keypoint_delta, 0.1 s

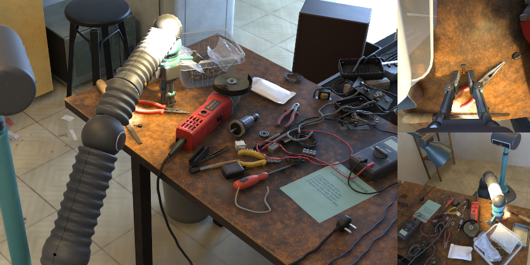R -65 1080 1623, 0 100 0, 50 0 -87, 18. Camera 1095, 1 59 80, 100 -2 0

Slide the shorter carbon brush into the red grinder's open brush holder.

R500503500509501485491501516
